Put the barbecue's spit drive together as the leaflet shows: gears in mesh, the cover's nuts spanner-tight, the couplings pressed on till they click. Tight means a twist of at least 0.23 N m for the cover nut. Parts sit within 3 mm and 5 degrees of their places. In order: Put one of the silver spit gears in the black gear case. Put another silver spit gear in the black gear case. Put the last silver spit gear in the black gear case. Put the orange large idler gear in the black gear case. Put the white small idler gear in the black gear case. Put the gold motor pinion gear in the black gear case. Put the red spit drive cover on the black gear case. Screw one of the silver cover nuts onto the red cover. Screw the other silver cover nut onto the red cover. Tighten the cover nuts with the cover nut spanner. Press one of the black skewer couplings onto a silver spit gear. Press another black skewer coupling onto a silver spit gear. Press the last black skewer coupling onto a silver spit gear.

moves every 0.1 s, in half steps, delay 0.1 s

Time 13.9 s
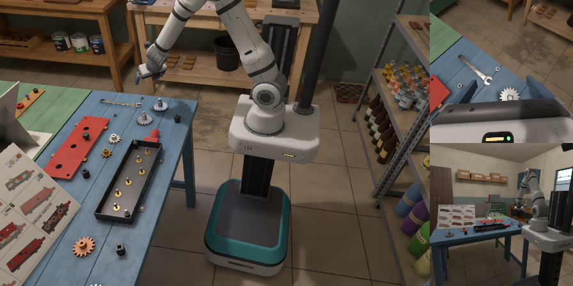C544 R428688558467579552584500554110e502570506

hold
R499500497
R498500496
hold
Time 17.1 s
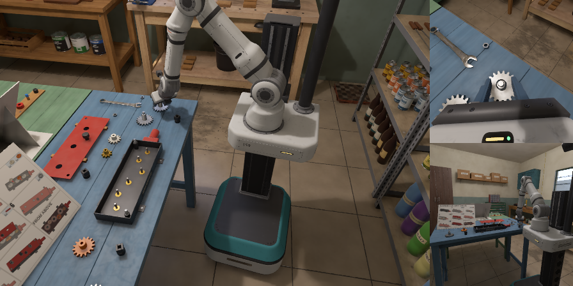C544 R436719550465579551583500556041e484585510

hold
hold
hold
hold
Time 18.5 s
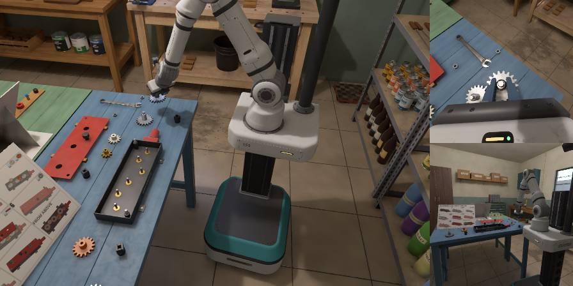C544 R434699536460579547576500565021e499570499

R482496379500472500500
R483498378500472500500
R483498378499472502500
R482498379499472502500
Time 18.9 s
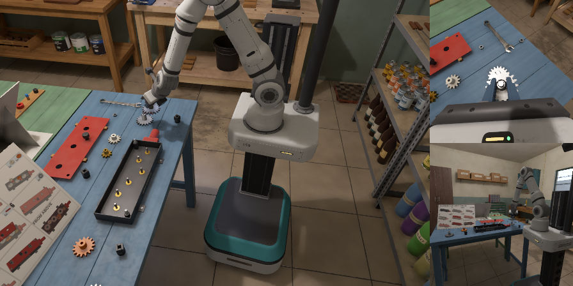C544 R430698512452578539563500578021e500569488

R482498379500472500500
R482498379500472500500
R483498378500472500500
R484498379498472499500
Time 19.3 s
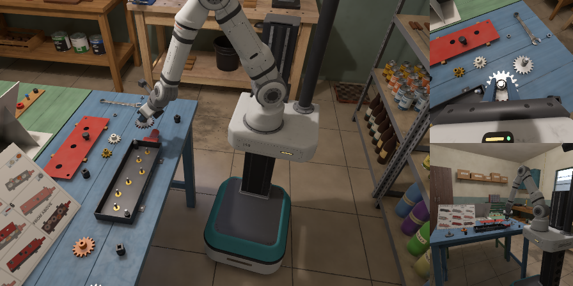C544 R427698488445578530547499588021e500569478

R483498378498472499500
R482500382499472502500
R485516400499476502500
R490534425500482500500
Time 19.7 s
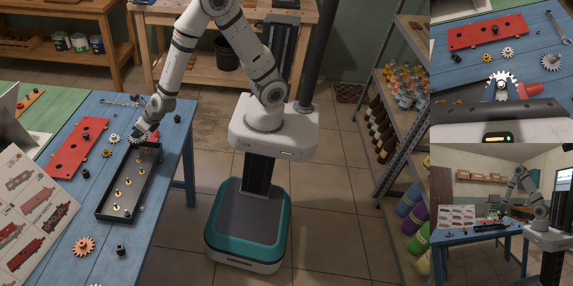C544 R424699465441578519530500595021e500571468

R493546458498490499500
R497546482
R499530497
R500512500
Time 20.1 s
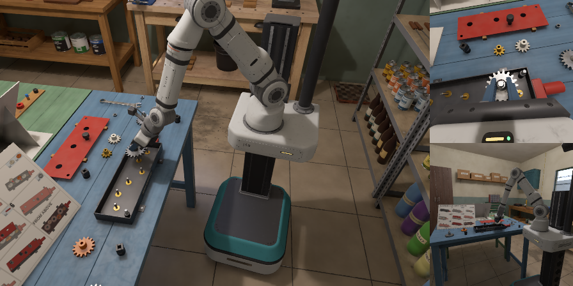C544 R423707459440579516526500597021e494576464

hold
hold
R503500499
R503504499
R504508498
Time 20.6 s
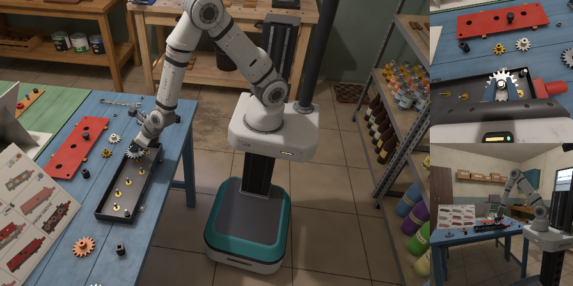C544 R424708459440579516526500597021e493576464

R504510498
R504508498
R504508498
R504508498501500498500
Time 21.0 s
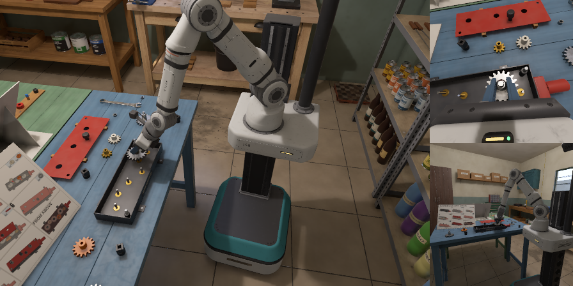C544 R424710458440579516526500597021e492578463

R503510499
R503510499
R502510501
R500510500
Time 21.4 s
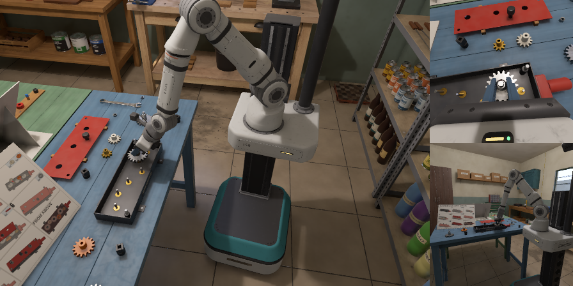C544 R425712458441579516526499597021e491579462

R500510500
R500510500
R500510500
R500510500
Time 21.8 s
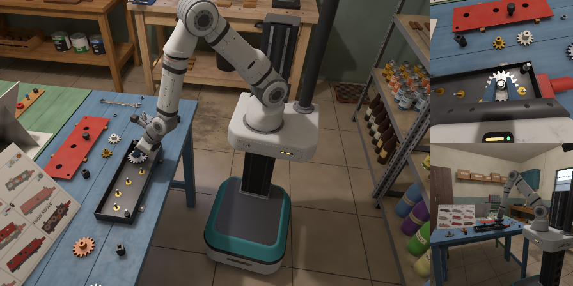C544 R425714458441579516526499597021e489581461

R500510500
R502508501
R502508501
R500510500
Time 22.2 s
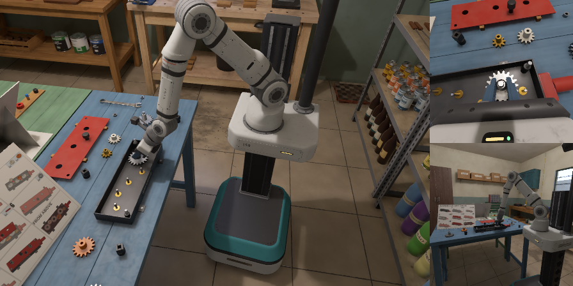C544 R425716458441579516526499597021e488582461

R500510500
R500508500
hold
hold
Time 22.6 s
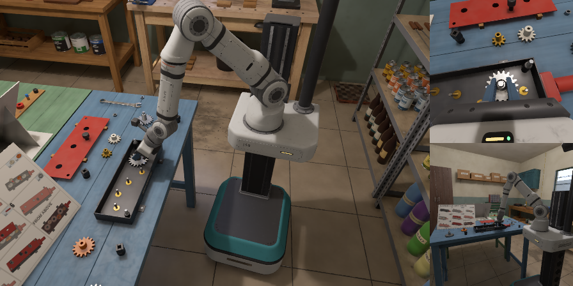C544 R425718458441579516526500597021e486583460

R500500500500500500500
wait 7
R500500500500500500510
R500500500500500500509
hold
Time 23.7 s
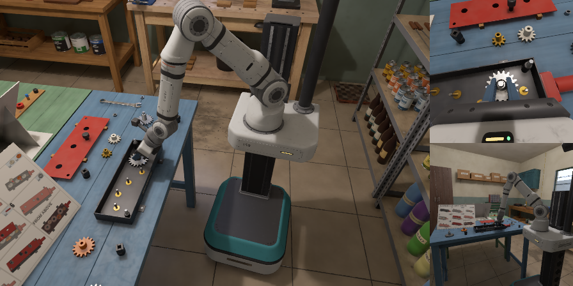C544 R425718458441579516526500597029e487583460

hold
hold
R500486500
R502466501500500500514
R501446513500502500500
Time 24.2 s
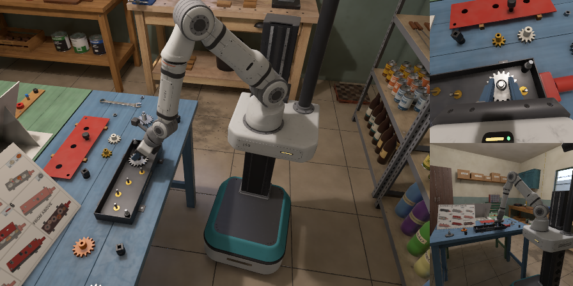C544 R425715458441579516526500597033e489581461

R500434531500506500500
R499442558500512500500
R498464586500520500500
R499486606500524500500
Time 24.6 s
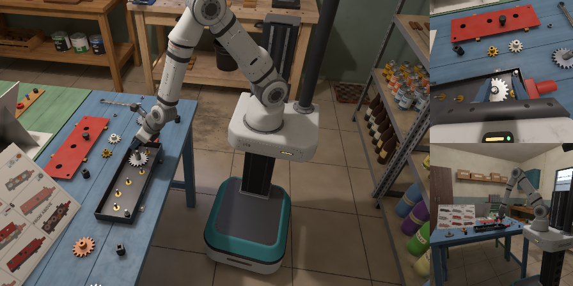C544 R425704469442579520533500594044e496573469

R498494612500526500500
R499494613500526500500
R499494613502526501500
R498496612502526501500
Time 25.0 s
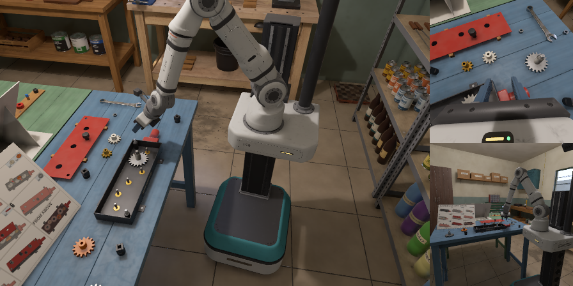C544 R424703491446579530549500587044e495572479

R498496612502526501500
R500496609500526500500
R499496606500524500500
R501506584502520501500
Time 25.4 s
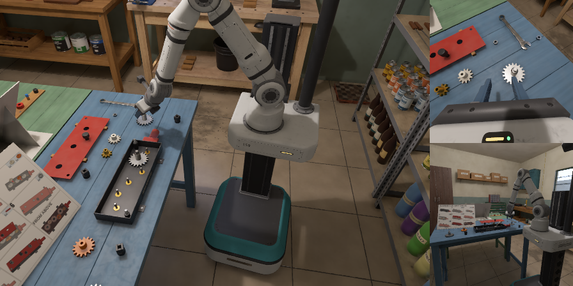C544 R424702513452579539563500577044e494573489

R500522552502512501500
R501524522
R500514507500502500500
hold
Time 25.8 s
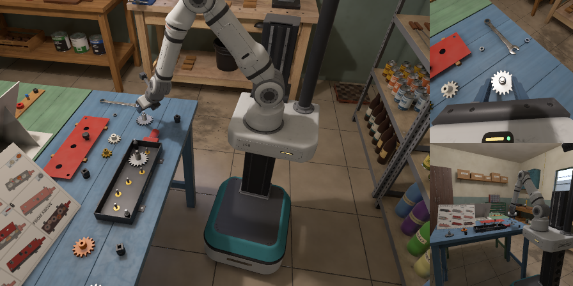C544 R424706520454578542568500574044e490576493

hold
hold
R494520506
R488538511503502499500
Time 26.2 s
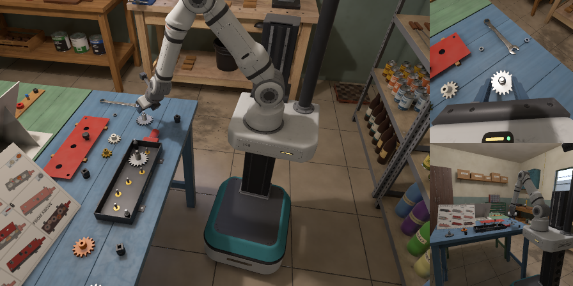C544 R424707521454578542568501573044e489576493

R484550514
R486546510
R492542509
R493534507
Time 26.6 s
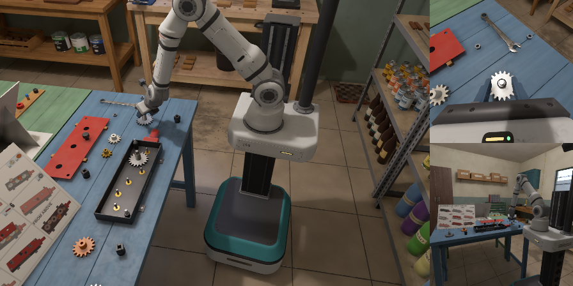C544 R421716523455578543568499573044e481584494

R495522504
hold
hold
R500498500500500500465
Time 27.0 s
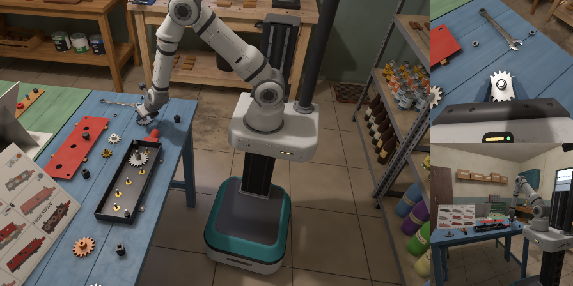C544 R420719524455578543568499573044e479586495

hold
hold
hold
hold
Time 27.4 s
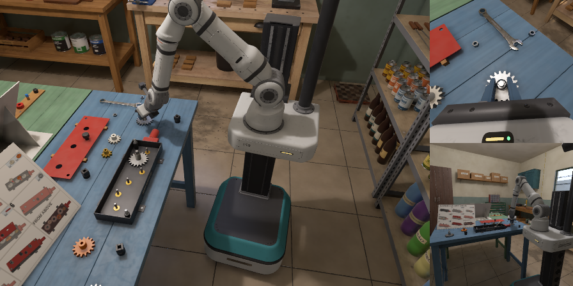C544 R420719524455578543568499573022e479586495

hold
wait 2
R500478500
R500454500
R501426498
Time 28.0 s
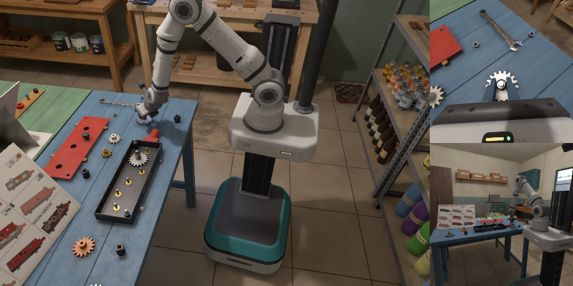C544 R420715524455578543568499573021e482583495

R501418491500498500500
R498424466500492500500
R498442435500488500500
R498468406500484500500
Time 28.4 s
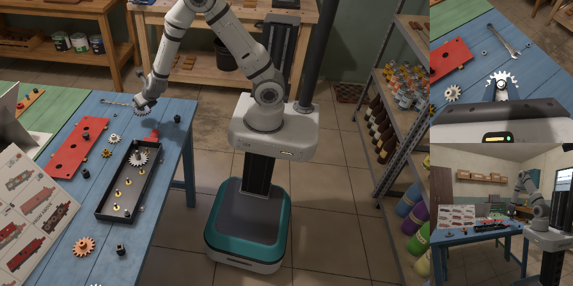C544 R420701517453578541565499576021e493573491

R497488392500480500500
R498500387500478500500
R498500387500478500500
R499500386498478499500
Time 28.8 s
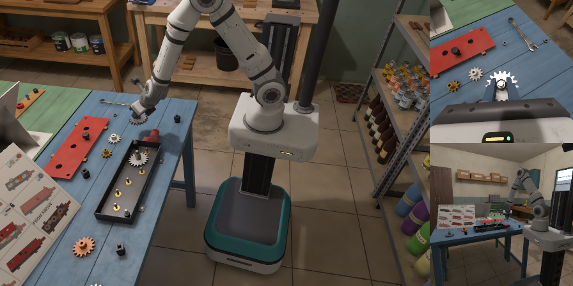C544 R420699495448578534554499584021e495572480

R499500386498478499500
R498500387500478500500
R498500387500478500500
R499500386499478502500
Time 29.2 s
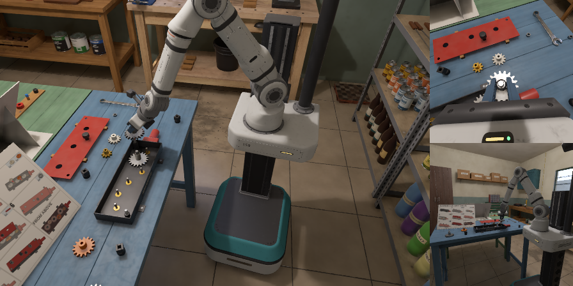C544 R420699472443578526541499591021e497572470

R499500386497478501500
R499500386498478499500
R499500386498478499500
R499500386500478500500
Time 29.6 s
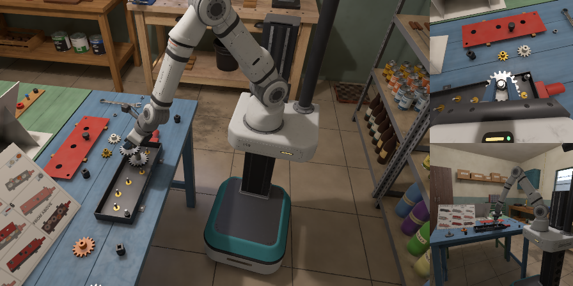C544 R420700449440578517527500596021e498574461

R500504391500478500500
R499520412500482500500
R499538438499488502500
R499548468
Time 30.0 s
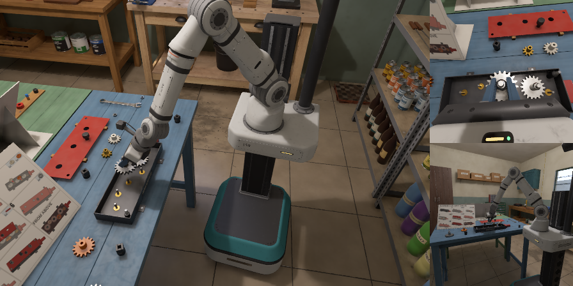C544 R420704431438578510515499599021e497578452

R500544488
R501526498498498499500
hold
hold
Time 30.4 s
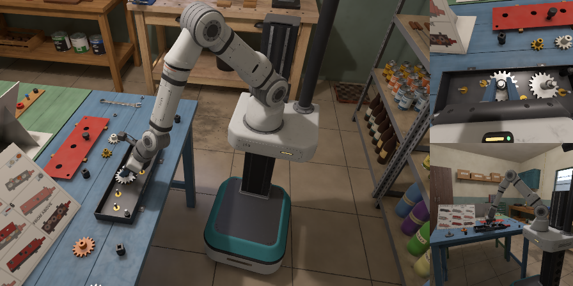C544 R420710429438578508513500599021e493582449

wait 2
R500502500
R502504501
R503508499502500501500
R503510499
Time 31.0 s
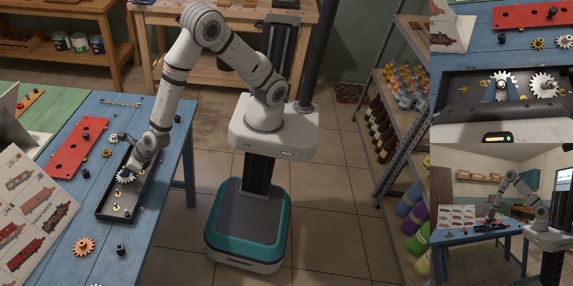C544 R420710430438578508513500599021e493583449

R501510498
R500510500
R500508500
R500510500
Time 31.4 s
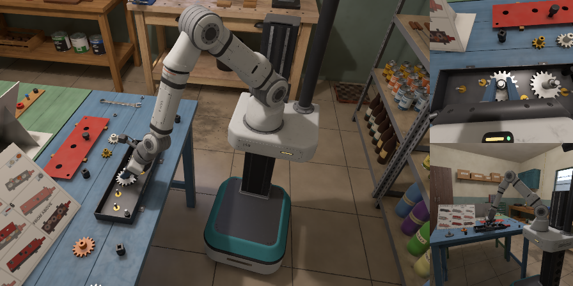C544 R420713429438578509513499599021e492584448

R500510500
R500510500
R500508500
R500508500
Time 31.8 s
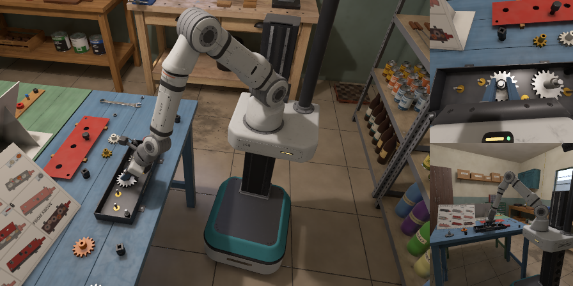C544 R420715429438578509513499599021e491586447

R500510500
R499510502
R499510502
R502508501
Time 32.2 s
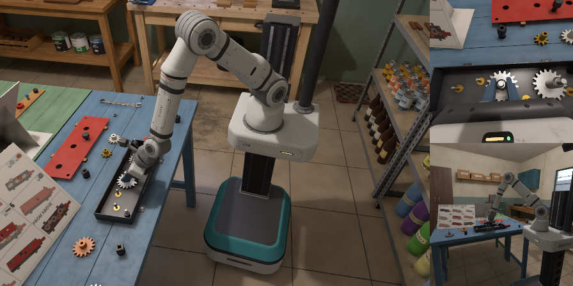C544 R420717429438578509513499599021e489587446

R500506500
R500504500
hold
hold
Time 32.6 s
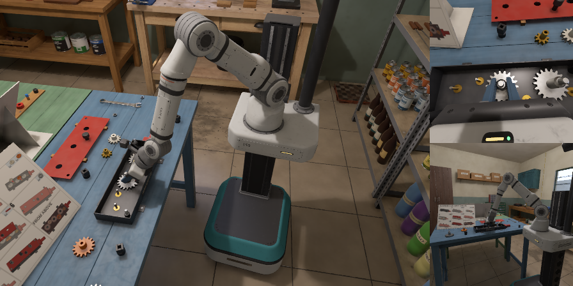C544 R420718429438578509513500599021e489588446

R500500500
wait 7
R500500500500500500510
R500500500500500500509
hold
hold
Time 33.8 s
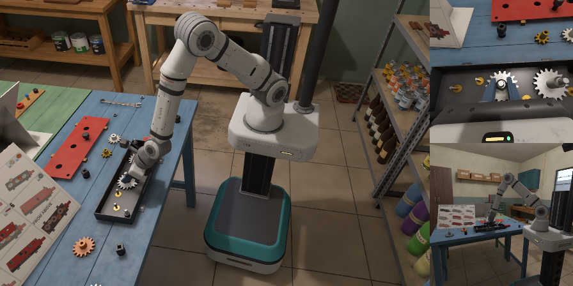C544 R420718429438578509513499599030e489587446

R500494500
R500476500
R500454496500500500514
R499438478500496500500
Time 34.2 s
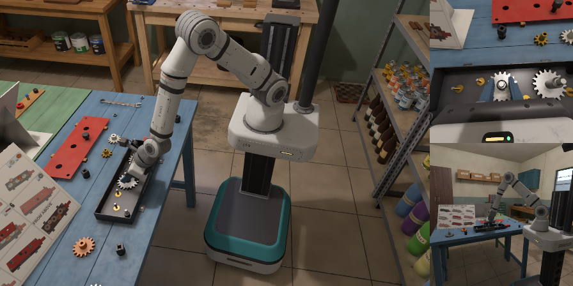C544 R420713429438578509513499599032e492585447

R499436452500494500500
R497454418499488502500
R498478395499484502500
R497494385501482503500
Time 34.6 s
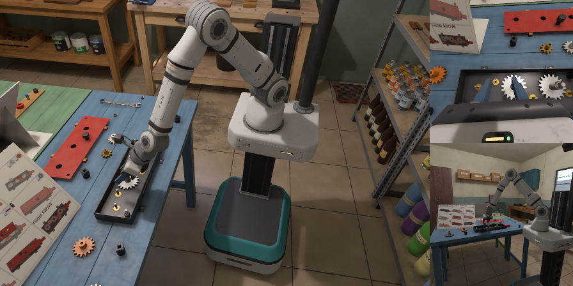C544 R420704415437578504506500600044e498581445

R496496384501484503500
R498496383498482503500
R498496383498482503500
R498498383498482503500
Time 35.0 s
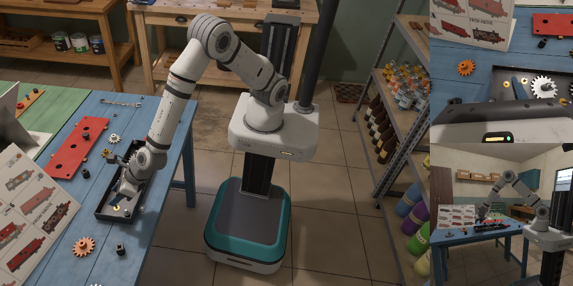C544 R419703391436576496494500600044e499586435

R498496383498482503500
R498496383499482502500
R497496385499482502500
R497496385498482503500
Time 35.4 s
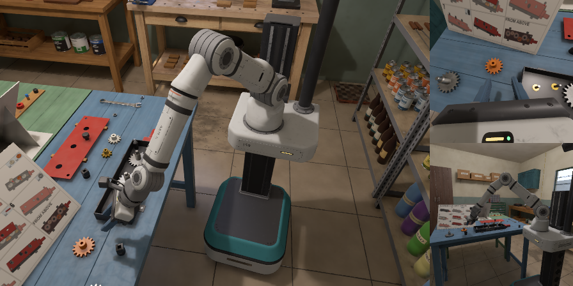C544 R419703368435575488482500598044e500594426

R500496384498482503500
R501496382498482503500
R498496383498482503500
R498498387498482503500
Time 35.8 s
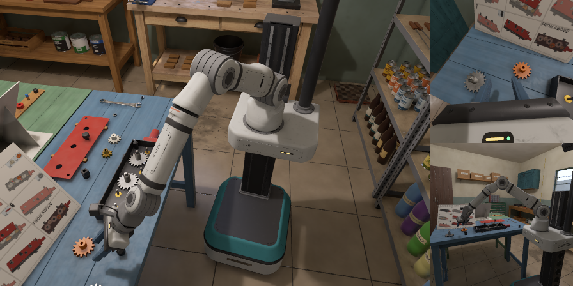C544 R419702345436574480470500595044e501603417

R498500399499484502500
R498512428499488502500
R498522458
R500520486499498502500
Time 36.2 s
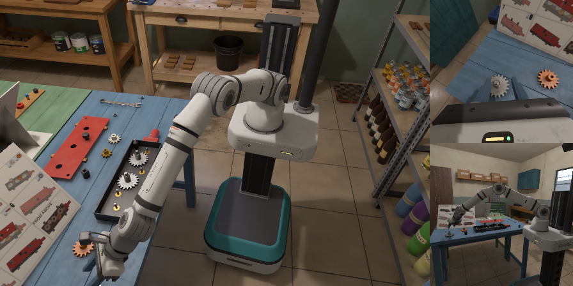C544 R419704329437573474463500593044e500614411

hold
hold
R500498500
hold
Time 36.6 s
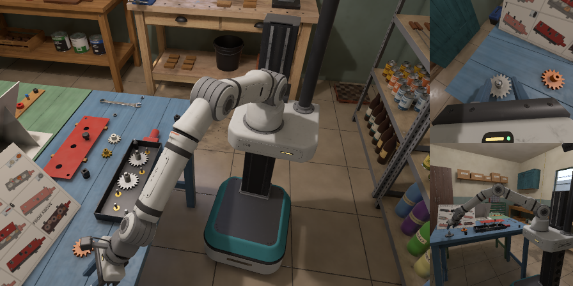C544 R419706329436573474463500593044e500615410

R507498497500498500500
R516496494500496500500
R517494492
R510498495
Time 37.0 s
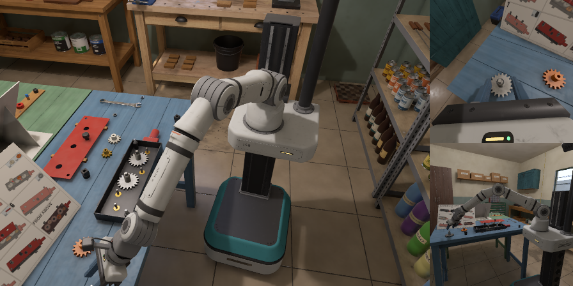C544 R421705327437573473461500592044e501614410

hold
hold
hold
R490520496
R483540494
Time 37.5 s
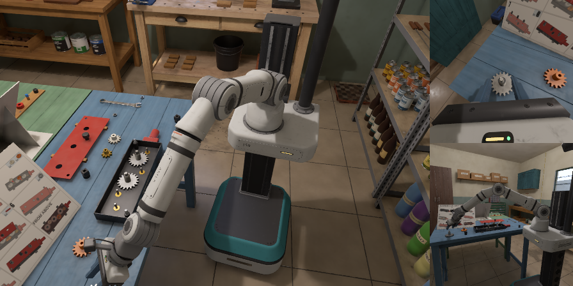C544 R421705327437573473461500592044e501615409

R479554492
R481548493
R484542495
R489536495
